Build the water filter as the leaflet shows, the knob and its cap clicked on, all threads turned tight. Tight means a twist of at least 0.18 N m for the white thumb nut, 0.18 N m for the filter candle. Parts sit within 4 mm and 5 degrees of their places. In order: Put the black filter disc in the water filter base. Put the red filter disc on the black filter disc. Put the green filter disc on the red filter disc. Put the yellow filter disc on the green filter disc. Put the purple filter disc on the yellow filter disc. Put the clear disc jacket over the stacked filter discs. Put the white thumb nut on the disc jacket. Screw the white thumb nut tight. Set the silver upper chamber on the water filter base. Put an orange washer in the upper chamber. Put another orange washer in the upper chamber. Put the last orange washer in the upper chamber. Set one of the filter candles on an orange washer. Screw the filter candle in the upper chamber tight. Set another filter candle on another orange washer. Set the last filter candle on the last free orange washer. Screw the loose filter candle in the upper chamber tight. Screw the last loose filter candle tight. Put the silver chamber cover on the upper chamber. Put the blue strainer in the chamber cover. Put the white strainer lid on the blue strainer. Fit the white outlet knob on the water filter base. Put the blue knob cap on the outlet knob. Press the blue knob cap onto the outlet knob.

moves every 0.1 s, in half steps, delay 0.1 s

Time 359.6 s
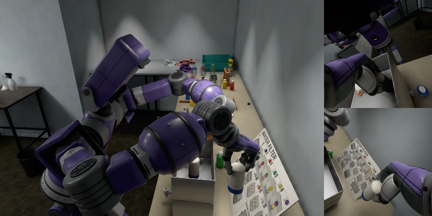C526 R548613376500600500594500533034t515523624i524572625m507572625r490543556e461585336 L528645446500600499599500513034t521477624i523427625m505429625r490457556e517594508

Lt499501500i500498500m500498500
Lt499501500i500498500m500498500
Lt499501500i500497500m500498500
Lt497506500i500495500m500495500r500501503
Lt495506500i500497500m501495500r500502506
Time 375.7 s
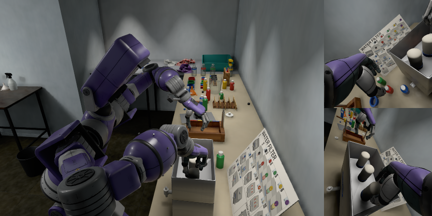C526 R521641408500600500566500575045t515517624i524577625m506577625r490541564e459594333 L534639480500600501406500534045t515484624i524423625m506423626r490460566e483595559

R500502500500398500500
R500502500500394500500
R500500500500390500500
R502500501498392499500
R502502501498392499500e575504567
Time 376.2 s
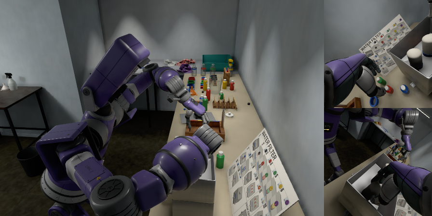C526 R521641408500600501475500597045t515517624i524577625m506577625r490540566e476603342 L534639480500600501406500534045t515484624i524423625m506423626r490460566e483595559

R499502502498392499500e569488573
R499506502497392500500
R500510500496392499500e555492575
R502514501497392498500e542464573
R500512500497400498500e527440566
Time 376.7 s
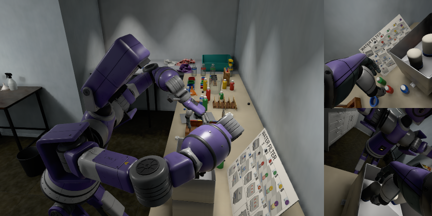C526 R521643409500600502405499531045t515517624i524577625m506577625r490540566e491599361 L534639480500600501406500534045t515484624i524423625m506423626r490460566e483595559

R498506499496436499500e513458541
R500502497497476500500
hold
R501500498
hold
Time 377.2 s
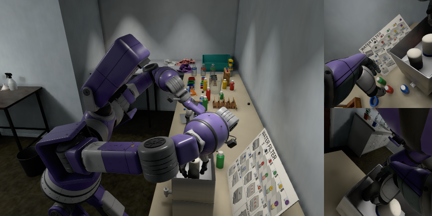C526 R521644408500600501400500492045t515517624i524577625m506577625r490540566e493594366 L534639480500600501406500534045t515484624i524423625m506423626r490460566e483595559

hold
hold
R500502500
hold
hold
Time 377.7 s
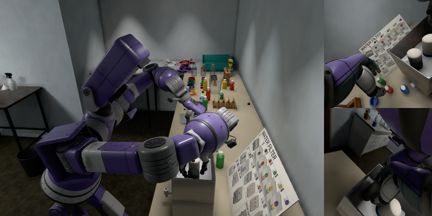C526 R521644408500600500400500493045t515517624i524577625m506577625r490540566e493594366 L534639480500600501406500534045t515484624i524423625m506423626r490460566e483595559

hold
R500500500500502500500t500505500i500495500m500495500e499488502
R500500500500506500500e497486500
R502500501501512498500t500505500m500495500e495486497
R500500500501526498500t500499500i500495500m500499500
R500500500500562500500t501509498i499496499m500495498r500500499e480494469 Le500500500
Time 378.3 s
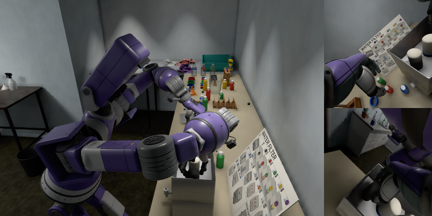C526 R521644409501600500400501500038t515520624i524573625m506573626r490540566e491592365 L534639480500600501406500534045t515484624i524423625m506423626r490460566e483595559

R500502500500596500500t502520495i498491498m500489496r500500497
R501500498500612500500t503529492i498488497m500486495
R501498498502616501500i498487497r500500497
R498498499503616500500t503527492i498486497m500486496r500500497e427494420
R498498499501618498500
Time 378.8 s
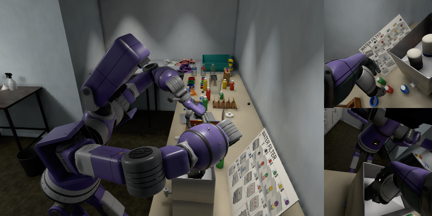C526 R522644408500600499439500579034t515522624i524572625m506572625r490540562e478592347 L534639480500600501406500534045t515484624i524423625m506423626r490460566e483595559

R498500499501618498500r500500497e416474439
R500500500503616500500m500486495r500500497
R500498500503606500500e430460471
R500498500501594498500r500501498
R499498502501586498500e456430511
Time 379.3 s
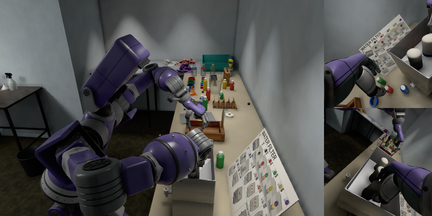C526 R521644408500600499538501593034t515522624i524572625m506572625r490541558e459582337 L534638480500600501406500534045t515484624i524423625m506423626r490460566e483595559

R499498502502574501500e471432521
R499498502502570501500t502525493m500487496r500501499e483452520
R499498502500568500500e496476512
R499500502500572500500e513500506
R500500503500578500500i498487497r499501499e530516506
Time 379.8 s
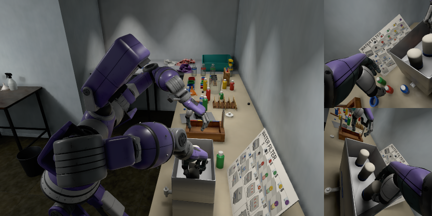C526 R521644408500600500587500549034t515522624i524572625m506572625r490542557e456572341 L534639480500600501406500534045t515484624i524423625m506423626r490460566e483595559

R502500501500586500500t503524493e548528512
R502500501500598500500m500487496e570526529
R502500501500610500500
R502500501500616500500m500488496
R502498501499610502500e568472594
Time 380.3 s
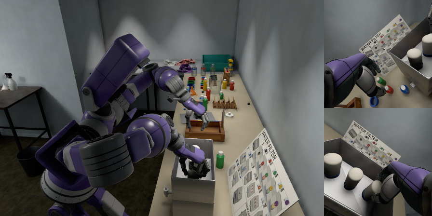C526 R521644409500600501593500463034t514522624i524572625m506572625r489543556e473573352 L534639480500600501406500534045t515484624i524423625m506423626r490460566e483595559

R502498501497570500500
R502498501497528500500t503523494i499488497
hold
hold
hold
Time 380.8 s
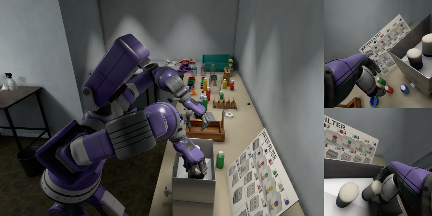C526 R521644409500600500570500428035t515522624i525572625m506571625r489543556e478571360 L534639480500600501406500534045t515484624i524423625m506423626r490460566e483595559

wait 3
R500496500
hold
hold
Rt502512498i499494499m500494498
R500498500500498500500t500501500i500500501m500499500
R500498500500494500500t500499500i500501500m500501500
R500496500500482500500t500499500i500502500m500502500
R500492500500444500500t500499499i500502499m500502499
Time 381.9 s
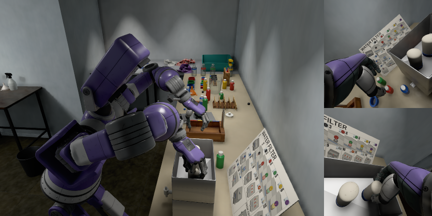C526 R521644409500600500574500433039t515519624i525573626m506573626r489543556e477572359 L534639480500600501406500534045t515484624i524423625m506423626r490460566e483595559

R497490500500406500500t500498500i500503500m500503500
R497488498500388500500t500496500i500503500m500504500e432560399
R500490497500386500500m500503500e429564406
R501494498501396498500t500498500m500501500r500499504e438554432
R500496500501404498500i499501500r500499505
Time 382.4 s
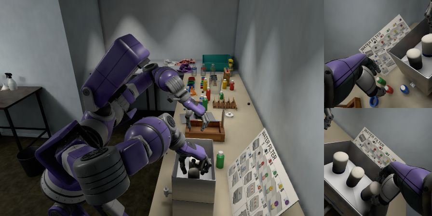C526 R521641408500600499598500520046t515516624i525576625m506577625r489543556e461584337 L534639480500600501406500534045t515484624i524423625m506423626r490460566e483595559

R500500500502408501500t500501500r501499505
R501500498502412501500i499500500r501499505
R503502500500412500500r501499505e510548490
R503500500501408498500r500499504e533572499
R501502498500400500500
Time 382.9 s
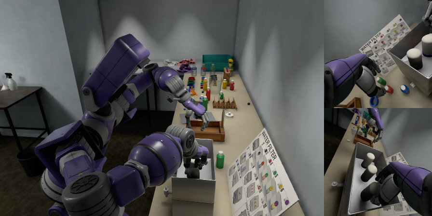C526 R522641409500600500550500586045t515517624i524577625m506577625r490541565e461597333 L534639480500600501406500534045t515484624i524423625m506423626r490460566e483595559

R501502498500392500500
R502498501498386499500
R500502503498382499500
R500502503500382500500e581502573
R500504500499380502500
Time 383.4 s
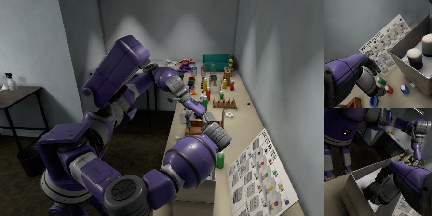C526 R522641408500600501449499586045t515517624i524577625m506577625r490541565e480605346 L534639480500600501406500534045t515484624i524423625m506423626r490460566e483595559

R500506500498382499500e566492580
R499514502497382498500e556468581
R500512503497380498500e540436579
R500508500496404499500e522436562
R500504497496448499500e507460532
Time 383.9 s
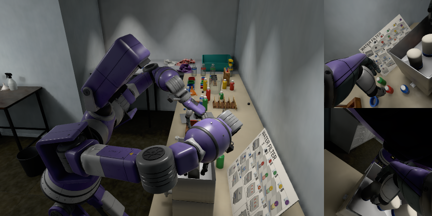C526 R522644409499600501400499500045t515517624i524577625m506577625r490541565e492595365 L534639480500600501406500534045t515484624i524423625m506423626r490460566e483595559

hold
hold
hold
R502500501
Rt500502500i500498500m500498500
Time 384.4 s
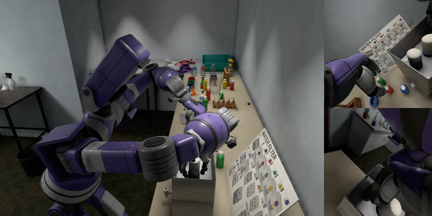C526 R522644409500600500400500494045t515517624i524577625m506577625r490541565e492594367 L534639480500600501406500534045t515484624i524423625m506423626r490460566e483595559

R500500500500502500500t500505500i500495500m500495500
R500502500500504500500i500495500e497492498
R500500500500512500500t500505500i500495500m500495500e494482498
R500500500500524500500t500502500i500498500m500498500
R501502498500558500500t501513498i499493499m500493498r500500499e482494470 Le500500500
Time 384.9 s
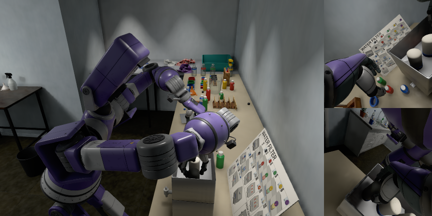C526 R522644409500600500400500504037t514520625i524573626m506573626r490541565e491591366 L534638480500600501406500534045t515484624i524423625m506423626r490460566e483594559

R501502498500594500500t503524494i499488497m500488496r500500497
R501500498501612498500t503528492i498486497m500486495
R498498499501616498500i498486496r500500497
R498498499502618501500t503528492i498484496m500484495r500500497e430494422
R500498500502616501500t504528491
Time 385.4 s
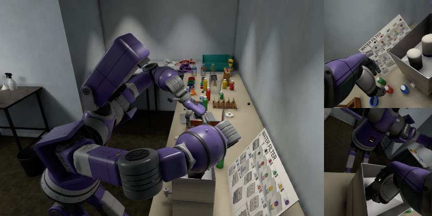C526 R522644408500600499448501586034t514523624i524572625m506572625r490541562e478591348 L534639480500600501406500534045t515484624i524423625m506423626r490460566e483595559

R501498498501616498500t504527492r500500497e415478436
R501498498501616498500t504526492i498486496m499486495r500501497e417464452
R498498499503606500500t503524493i498486497
R499498502501598498500t503523494i498487497m499488496r500501498e439442489
R499498502501586498500t503521494i498488497r500501498
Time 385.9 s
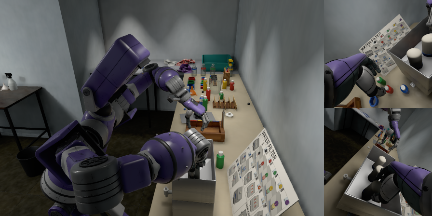C526 R522644408500600499545501589034t515522624i525571625m506572625r490542558e459581337 L534639480500600501406500534045t515484624i524423625m506423626r490460566e483595559

R499498502501574498500m500489496
R499498502502566501500t502520495i498489498r500501499e482442526
R499498502502564501500t502522494i498488497e493470517
R499498502500570500500t503523494m500488496e507494507
R499498502500576500500t503522494e525514503
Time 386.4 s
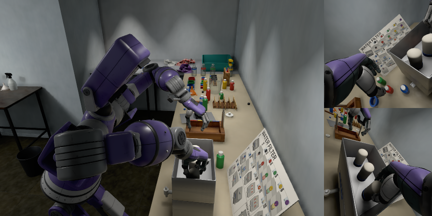C526 R521644408499600500590501544034t515522624i524571625m506572625r490543556e456570342 L534639480500600501406500534045t515484624i524423625m506423626r490460566e483595559

R502498501500584500500e541522507
R502500501500596500500e566532521
R502498501500608500500t503523494e582526543
R502498501500616500500t504524494i498488497
R502498501498614499500
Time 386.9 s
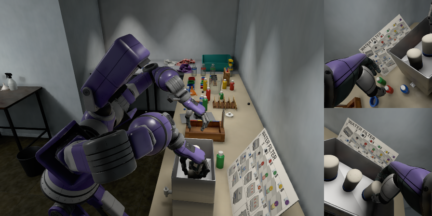C526 R521644409500600501590501456034t515522624i524571625m506571625r490543556e472574351 L534639480500600501406500534045t515484624i524423625m506423626r490460566e483595559

R500498503497580500500
R499498502499532502500
hold
hold
Rt502520495i499490498m500490497
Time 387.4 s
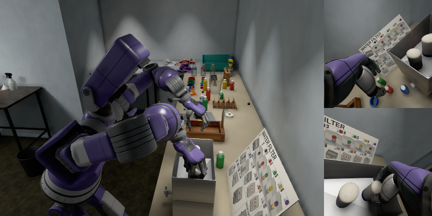C526 R522644409500600501569501428034t516522624i524571625m506571625r490543556e479573360 L534639480500600501406500534045t515484624i524423625m506423626r490460566e483595559

R500498500500498500500t501508498i499496499m500496499
R500498500500494500500t500499500i499500500m500501500
R500498500498484499500t500499500i500501500
R500492500500448500500t500499500i500502500m500502500e467504460
R500488500500408500500t499498500i500502500m500502500e441516424
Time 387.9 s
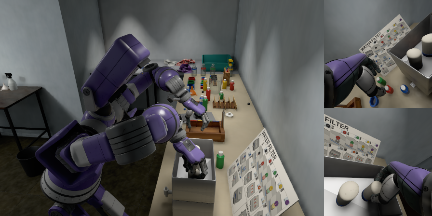C526 R522644409500600500581500442039t516519624i524573626m506573626r490543556e476573355 L534639480500600501406500534045t515484624i524423625m506423626r490460566e483595559

R498486499500392500500t499496500i500504500m500504500e429534409
R498488499500388500500i500503500r500498505e428546415
R498494499500394500500t500498500r500499505e436550428
R500498500501404498500r500499505
R501500498501408498500t500501500r500499505
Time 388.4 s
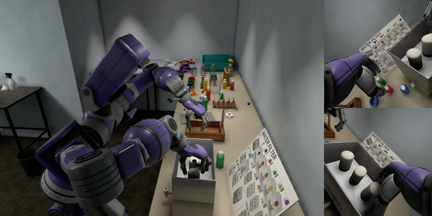C526 R521641409500600499594500535046t515516624i524577626m506577626r490542561e459584336 L534638480500600501406500534045t515484624i524423625m506423626r490460566e483595559

R501502498500412500500r500499505
R501500498500412500500r500499504e506550487
R503502500500408500500e529568496
R501502498500406500500e544570507 Le501500498
R501502498500398500500
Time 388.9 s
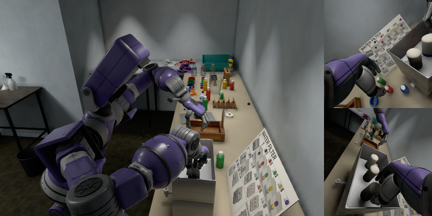C526 R522641408500600499537500593045t515517625i524577626m506577626r490540566e463599333 L534638480500600501406500534045t515484624i524423625m506423626r490460566e483595559

R500502500500390500500
R500500503500386500500e575518553
R500500503500386500500
R500504500498384499500e577494575
R500508500497386498500
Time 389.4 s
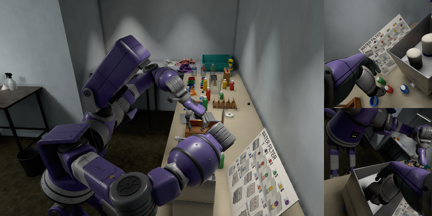C526 R522642408500600502439499579045t515517625i524577626m506577626r490540566e482604348 L534639480500600501406500534045t515484624i524423625m506423626r490460566e483595559

R500514500496388499500e560488578
R500516503496386499500e548468578
R502508501496418499500e525458554
R501500498496466499500e509472526
R500502497
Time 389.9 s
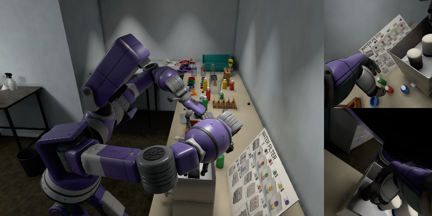C526 R522644409500600501401500514045t515517625i524577626m506577626r490540566e492598363 L534639480500600501406500534045t515484624i524423625m506423626r490460566e483595559

hold
hold
hold
Rt500504500i500496500m500495500
R501500498501504498500t500505500i500495500m500494500e498488499
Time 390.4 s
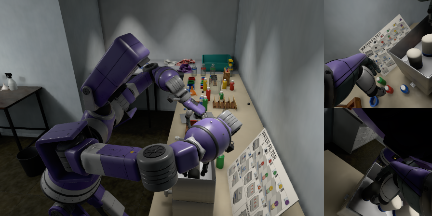C526 R522644409500600500401500514044t515517625i524576626m506577626r490540566e492598363 L534639480500600501406500534045t515484624i524423625m506423626r490460566e483595559

R501500498501512498500t500505500i500495500e493484493
R498500499500526500500t500505500i500498500
R500500500500560500500t500504499i500497499m500496498e476494464
R501500498500592500500t502516496i499493498m500492497r500500498
R500500497500608500500t503526493i498487497m500487496r500500497
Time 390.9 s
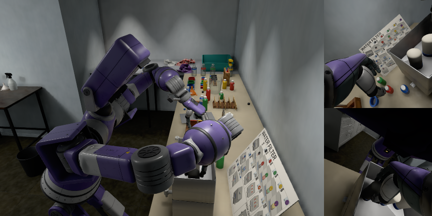C526 R522644409501600500416501554036t515521624i524573625m506573625r490540566e486596356 L534639480500600501406500534045t515484624i524423625m506423626r490460566e483595559

R498500499502612501500t503528492i498485497m499485495
R498498499503612500500r500500497e426496424
R498498499501614498500r500500497
R500500500501614498500e420474447
R500500500503610500500r500500497
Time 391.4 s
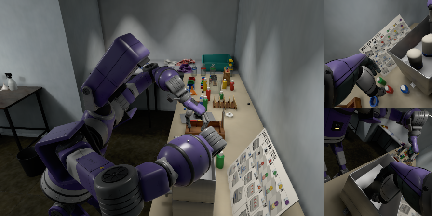C526 R522644408500600499505501600034t515522624i524572625m505572625r490540561e467593338 L534639480500600501406500534045t515484624i524423625m506423626r490460566e483595559

R500498500503598500500
R500498500503588500500t503525493i498487497m500487496r500501497e455456491
R500498500501582498500t503524493
R499498502500578500500m500488496r500501498e485464507
R499500502502578501500t502523493i499488497r500501499e502492504
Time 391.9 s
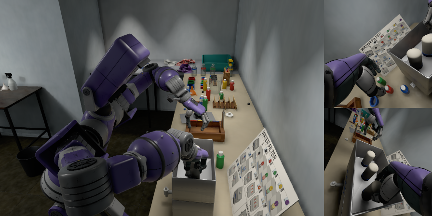C526 R521644409500600499576500565034t515522624i524572625m505572625r490541557e457583335 L534639480500600501406500534045t515484624i524423625m506423626r490460566e483595559

R500500500502584501500r500501499e523512509
R500500500500592500500e545522517
R502498501500600500500
R502498501500608500500
R502500501500612500500
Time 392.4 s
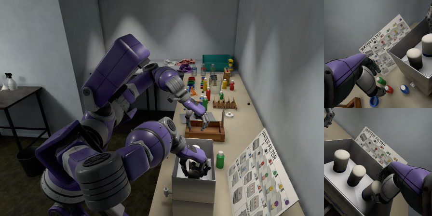C526 R521644409500600501599501484034t515522624i524572625m506572625r490542556e469583343 L534639480500600501406500534045t515484624i524423625m506423626r490460566e483595559

R502500501500614500500e576464594
R502498501499600502500t503525493i498488497r500501499e556458591
R500498500497556500500
R500498500497520500500
hold
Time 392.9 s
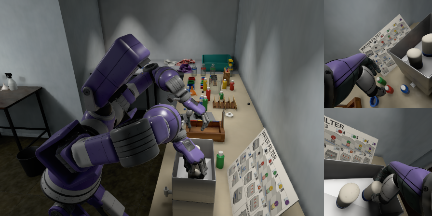C526 R522645409500600500567500426034t515522624i524571625m505572625r490543555e480575359 L534639480500600501406500534045t515484624i524423625m506423626r490460566e483595559

hold
R500498500500498500500t502517496i499492498m500492497
Rt500504500i500498500m500498500
R500498500500494500500t500499500i500501500m500501500
R500498500500484500500t500499500i500501500m500502500
